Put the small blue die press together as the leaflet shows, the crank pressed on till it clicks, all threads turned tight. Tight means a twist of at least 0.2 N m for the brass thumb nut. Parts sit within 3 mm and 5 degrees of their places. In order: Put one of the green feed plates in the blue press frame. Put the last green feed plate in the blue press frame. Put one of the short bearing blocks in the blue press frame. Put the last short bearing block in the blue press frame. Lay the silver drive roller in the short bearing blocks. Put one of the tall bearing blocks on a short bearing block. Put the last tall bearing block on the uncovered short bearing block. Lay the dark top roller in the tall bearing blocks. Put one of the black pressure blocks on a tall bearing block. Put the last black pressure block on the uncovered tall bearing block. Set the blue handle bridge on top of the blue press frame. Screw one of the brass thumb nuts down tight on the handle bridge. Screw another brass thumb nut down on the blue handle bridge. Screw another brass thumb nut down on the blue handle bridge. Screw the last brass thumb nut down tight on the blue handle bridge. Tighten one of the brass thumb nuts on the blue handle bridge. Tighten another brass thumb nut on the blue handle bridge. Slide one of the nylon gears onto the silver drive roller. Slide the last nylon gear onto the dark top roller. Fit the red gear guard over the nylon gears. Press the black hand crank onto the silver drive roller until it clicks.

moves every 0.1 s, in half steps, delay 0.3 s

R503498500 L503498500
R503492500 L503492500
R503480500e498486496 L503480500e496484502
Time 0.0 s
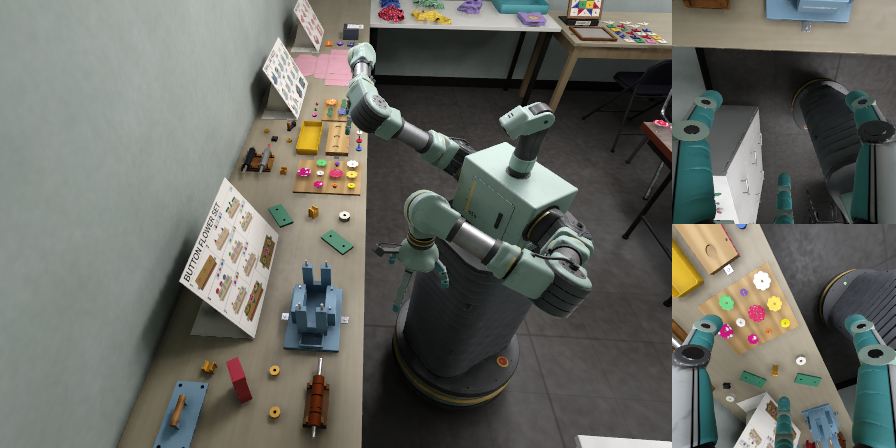C544 R522690579500600500548500412142t500418647i571541647m429541647e527643511 L547694396500600500452500588142t500582647i571459647m429459647e607651362

R503460500e498468496 L503462500e497466500
R503444500e498452496 L503446500e497450500
R504434498e503444497 L504436498e497442503
R504438498e503446497 L504440498e497446503
R503442500e500450497 L503444500e497448503
R503446500e497454497 L503448500e496450502
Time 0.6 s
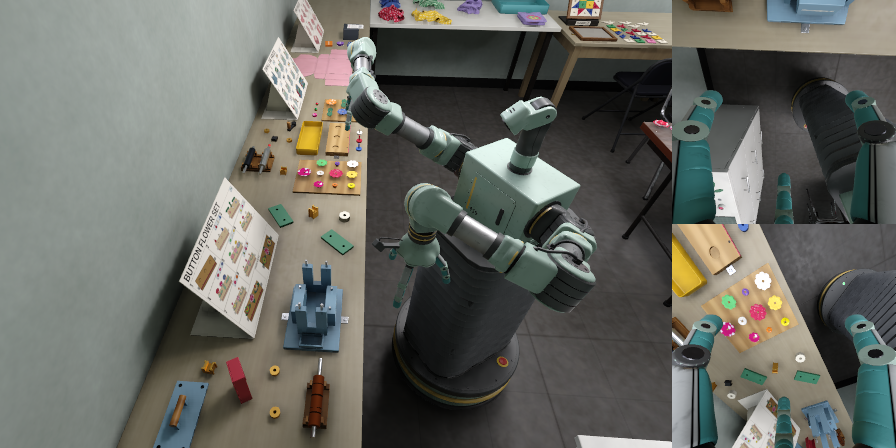C544 R522683579500600500548500412142t500418647i571541647m429541647e527635511 L547687396500600500452500588142t500582647i571459647m429459647e607643363

R503452500e494458498 L503452500e496454499
R503466500e491468495 L503466500e495466496
hold
hold
hold
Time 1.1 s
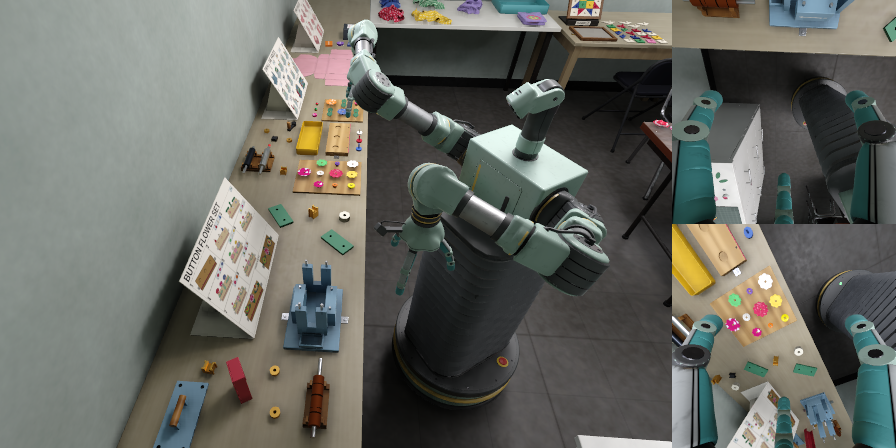C544 R522671579500600500548500412142t500418647i571541647m429541647e527623511 L547675396500600500452500588142t500582647i571459647m429459647e607632363

hold
hold
hold
R504496498
R504498495498502499500
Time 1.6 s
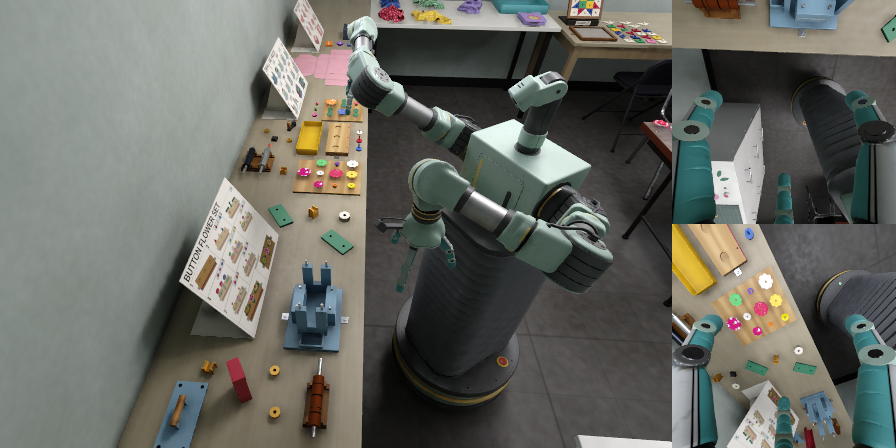C544 R522670579500600500548500412142t500418647i571541647m429541647e527623511 L547674396500600500452500588142t500582647i571459647m429459647e607631362

R506502490495508496500
R510506482494514492500e502502491
R515508473492522488500e505498488
R520510465489528482500e506496484
R525512456487534478500e506496484
R529514451488538471500e506496481
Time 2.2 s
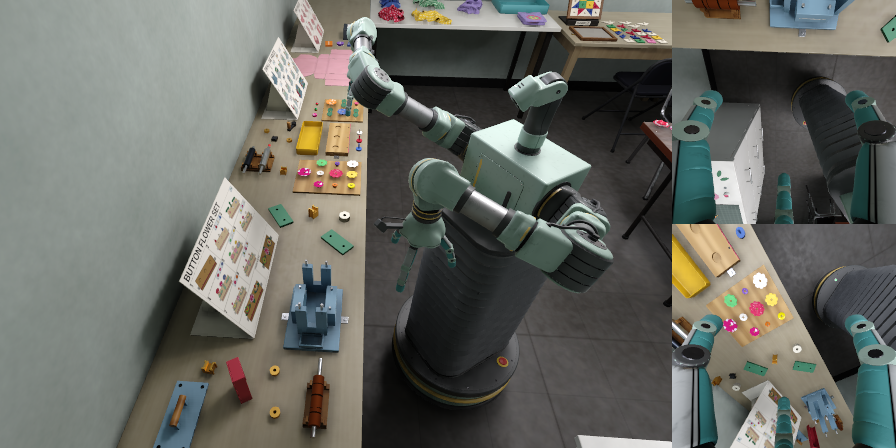C544 R523671577504600497541495409142t500418647i571541647m429541647e527623510 L547674396500600500452500588142t500582647i571459647m429459647e607632362

R533512444489542467500e508494478
R537510439493546459500e510492477
R541506437495550454500e512492476
R545502439500550448500e514492475
R548496438509550444500e515490473
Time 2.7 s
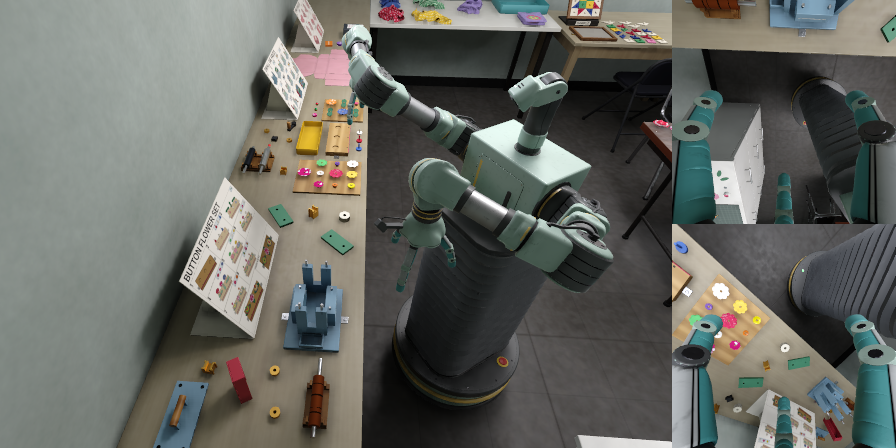C544 R530674565524596484509482402142t500418647i571541647m429541647e529621506 L547674396500600500452500588142t500582647i571459647m429459647e607631362

R549490440518548439500e515490471
R550482443527546436500e516490469
R549478450533544434500e516490472
R545472454542538436500e518490473
R544470461549532437500e519490472
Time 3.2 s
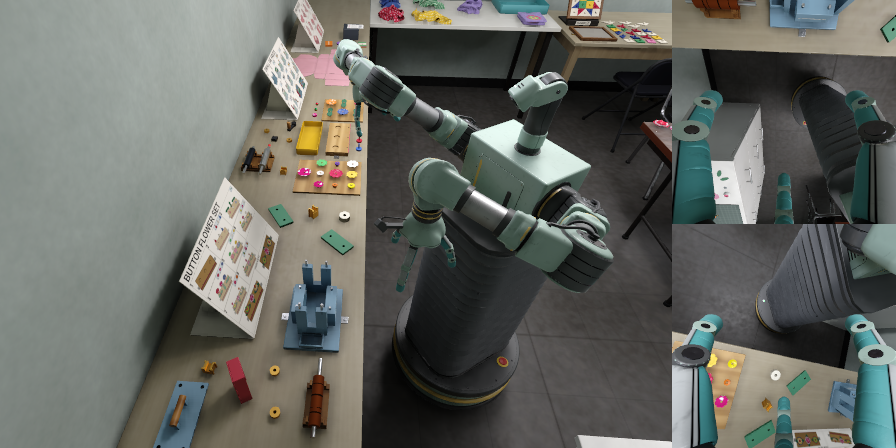C544 R541673551555580477466496406142t500418647i571541647m429541647e533618500 L547674396500600500452500588142t500582647i571459647m429459647e607631362

R540466466555526439500e521490470
R535464472561520445500e521492473
R530462478564514450500e519492474
R524462484568508455500e519494474
R520462486567504460500e517494478
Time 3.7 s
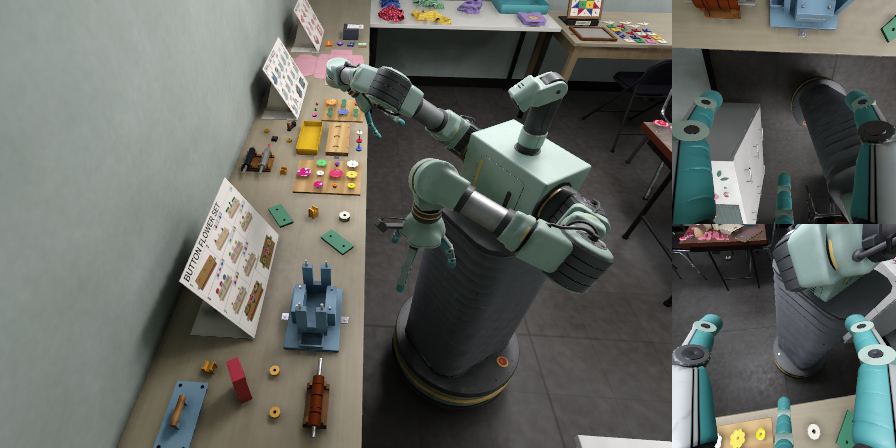C544 R550666543583554486455550426142t500418647i571541647m429541647e537616493 L547674396500600500452500588142t500582647i571459647m429459647e607631362

R515464489564500466500e515496479
R511466491560496473500e514496481
R508470494555494479500e513498482
R504474495548492484500e512498484
R503480497540492487500e506500487
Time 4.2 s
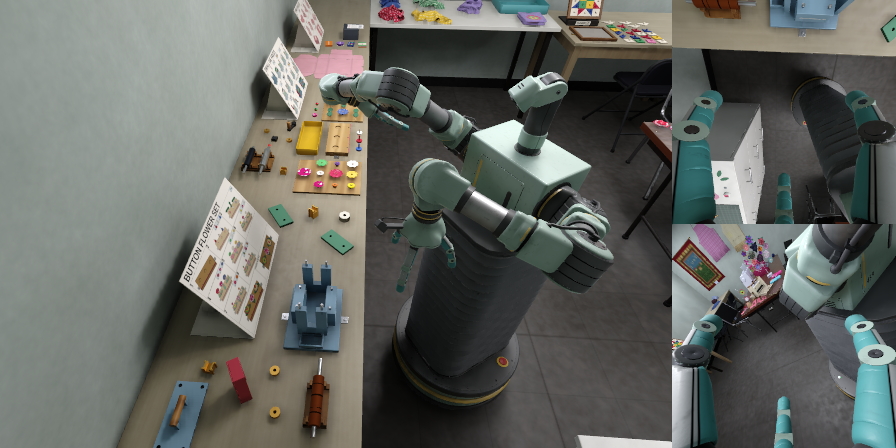C544 R554658540595530505474590464142t500418647i571541647m429541647e542614488 L547674396500600500452500588142t500582647i571459647m429459647e607631362

R501482498532492491500e505502488
R503488500524494494500e502502491
R503492500
R504496501506500500500
hold
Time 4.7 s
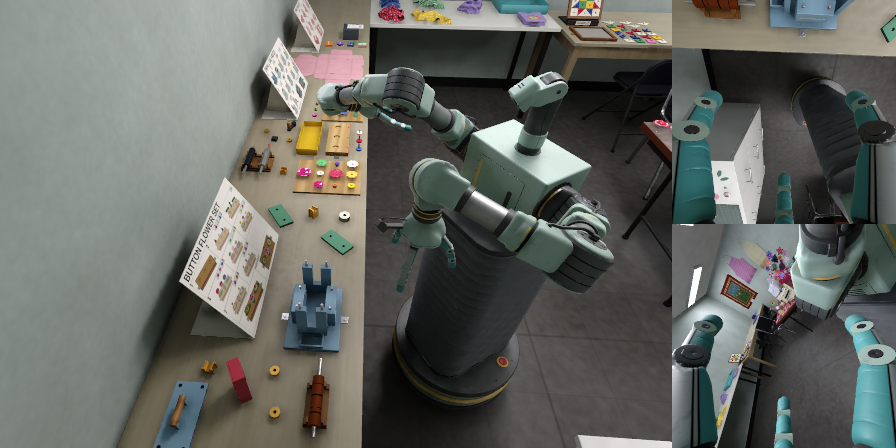C544 R554653540597517518484598490142t500418647i571541647m429541647e544613486 L547674396500600500452500588142t500582647i571459647m429459647e607631362

hold
R503498503500500500500
hold
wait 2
R505498504500502500500
R508496507502504501500
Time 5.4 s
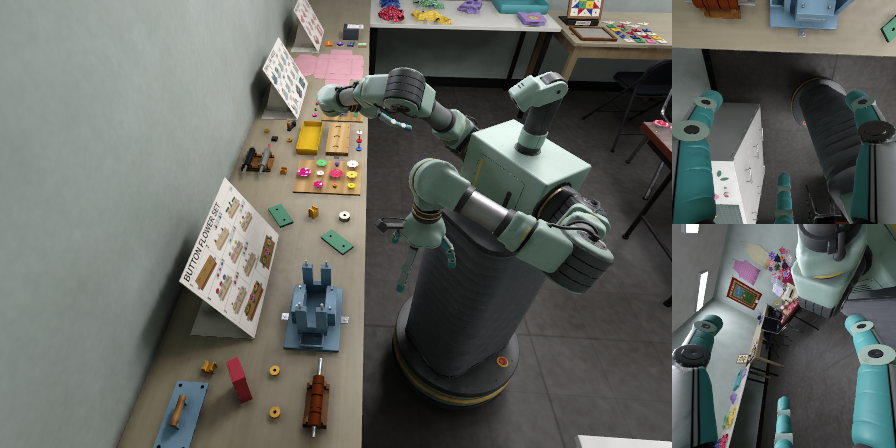C544 R555652540597516519485599494142t500418647i571541647m429541647e545613485 L547674396500600500452500588142t500582647i571459647m429459647e607631362

R509494511504506501500
R511490515504508501500
R513488516506510502500e488508508
R516486519506514502500e484510510
R519486521509516502500e482512511
R520482525511518502500e480510517
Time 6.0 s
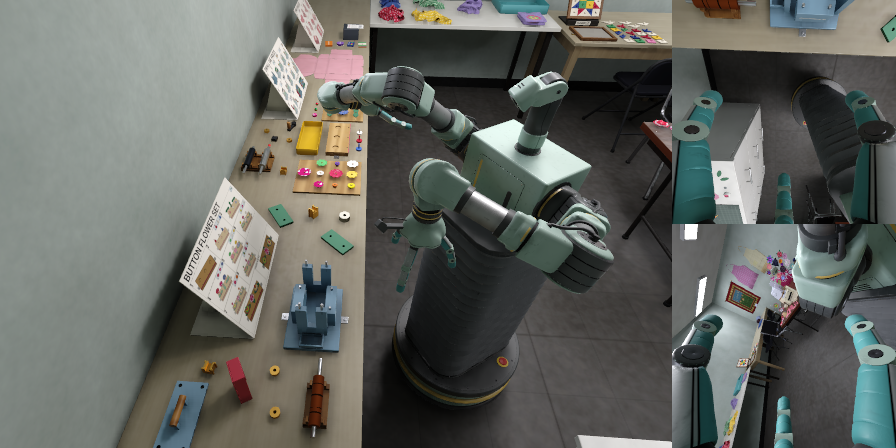C544 R556651542598516515484599498142t500418647i571541647m429541647e544613487 L547674396500600500452500588142t500582647i571459647m429459647e607631362

R525480527511520502500e481510518
R527478526513522503500e480510520
R530476526514524502500e479512524
R533474526516526503500e478512526
R536472526517528502500e476512527
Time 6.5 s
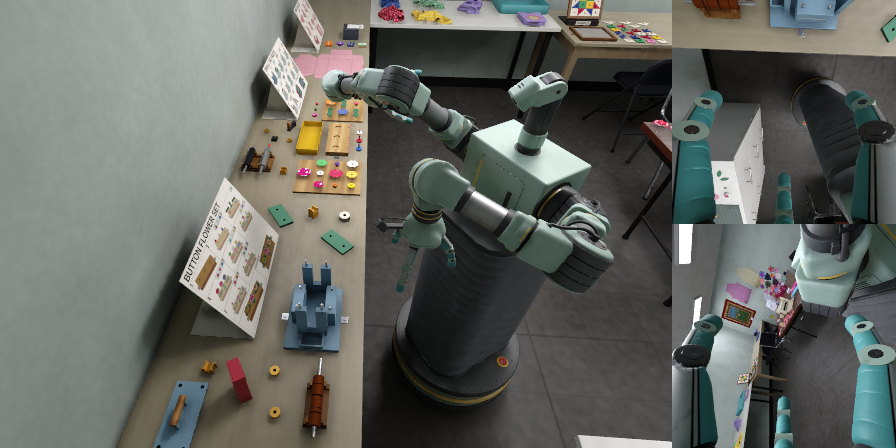C544 R560647546598518502482598508142t500418647i571541647m429541647e540614491 L547674396500600500452500588142t500582647i571459647m429459647e607631362

R540470524519530503500e475514529
R544468522520532501500e475514532
R545466518521534500500e475516532
R549464513523536501500e477516533
R549462508524536500500e475518532
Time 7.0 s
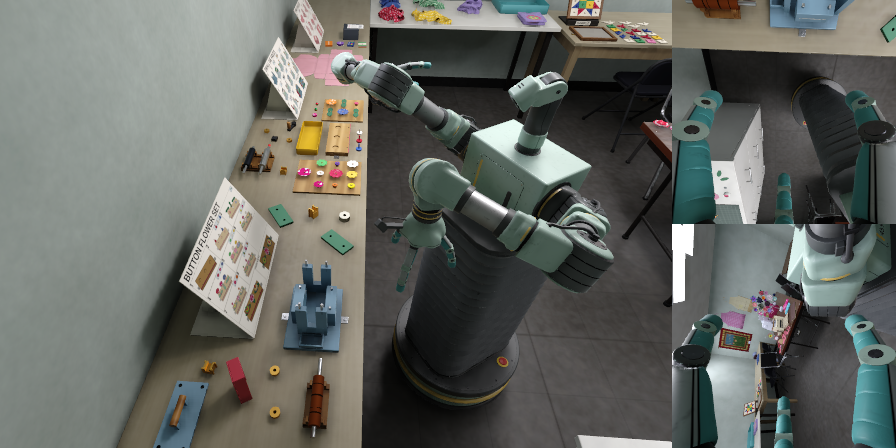C544 R567642551596521482484595525142t500418647i571541647m429541647e536615498 L547674396500600500452500588142t500582647i571459647m429459647e607631362

R551460502527538499500e476518534
R552460495528540498500e476518534
R552460489530540499500e477520536
R550460482531542498500e476522537
R546460474532542496500e476524537
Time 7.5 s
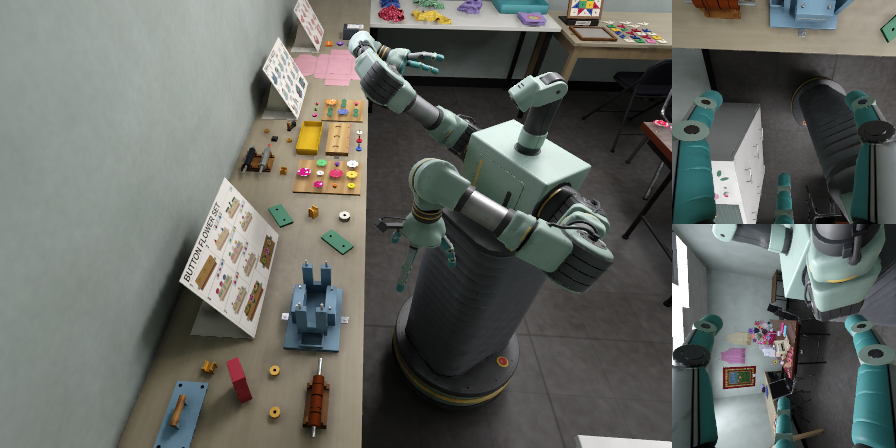C544 R577633552587527460494588547142t500418647i571541647m429541647e532617507 L547674396500600500452500588142t500582647i571459647m429459647e607631362

R544460464532544496500e477524539
R539462457534544495500e479526537
R535466451536544495500e480526538
R528468443538544493500e480528538
R521472436538544493500e480528538
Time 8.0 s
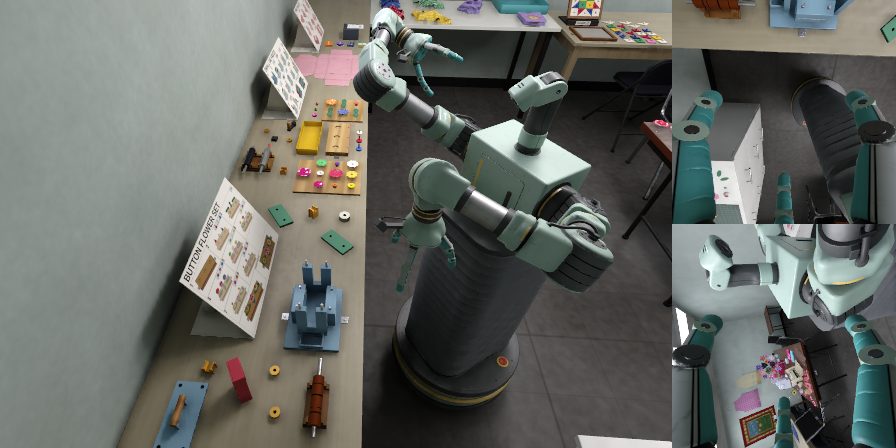C544 R586626547573537443512575564142t500418647i571541647m429541647e528620514 L547674396500600500452500588142t500582647i571459647m429459647e607631362

R514476432539544491500e480530538
R506482429540546490500e482530540
R499488425542546491500e482532540
R490496423543544490500e483532541
R480504422543542490500e483534538
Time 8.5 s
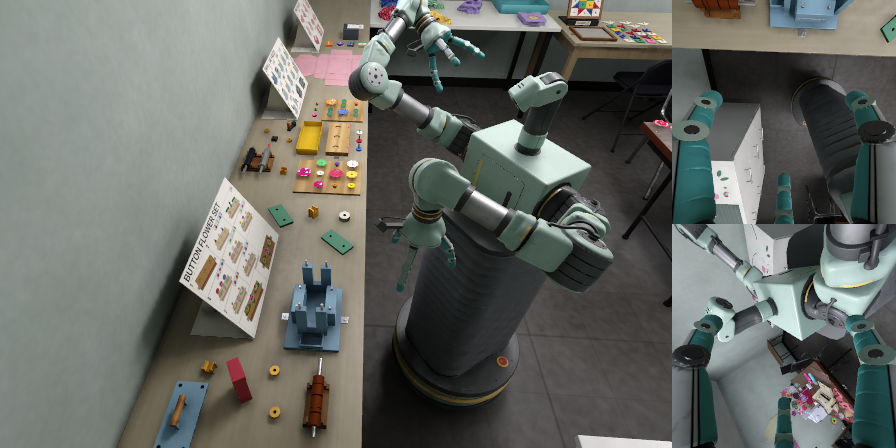C544 R590620531552555434543550575142t500418647i571541647m429541647e524625524 L547674396500600500452500588142t500582647i571459647m429459647e607631362

R473510424543542487500e484536539
R466518426543542487500e486536541
R461526429544540485500e487536542
R455534432544538485500e489536541
R450542436543536487500e490536539
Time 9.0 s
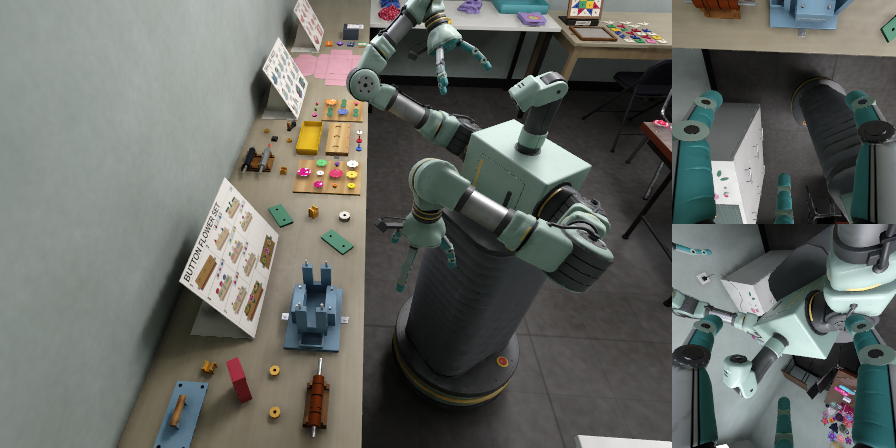C544 R584622514536573442570519569142t500418647i571541647m429541647e521631533 L547674396500600500452500588142t500582647i571459647m429459647e607632362

R445546439539534489500e493534539
R440550441535528490500e496532539
R436554439529524494500e497530537
R432558438523518498500e498526536
R426562439516512503500e498526533
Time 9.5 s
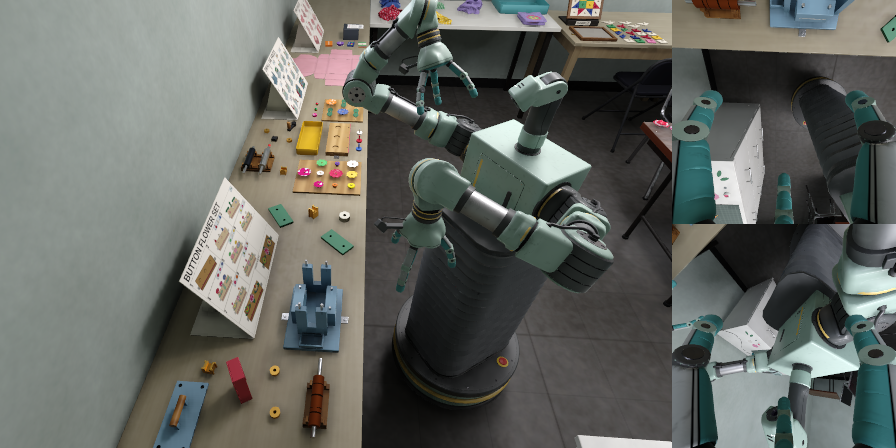C544 R573631502531585458586494551142t500418647i571541647m429541647e520637539 L547674396500600500452500588142t500582647i571459647m429459647e607631362

R419566441509506508500e499524531
R414572447505500512500e501524530
R410576454505496515500e501522527
R408580463506494518500e502518525
R409582471506492521500e502518525
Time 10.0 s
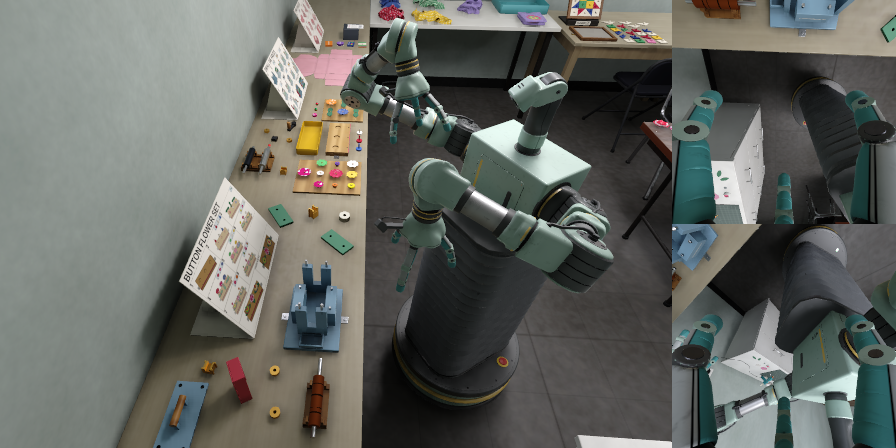C544 R554647487526591469591487540142t500418647i571541647m429541647e519644548 L547674396500600500452500588142t500582647i571459647m429459647e607631362

R411584481506490521500e503516524
R414586492509488521500e502520523
R419586502510486519500e503518521
R426584510511486518500e503516521
R430582516513484516500e503516521
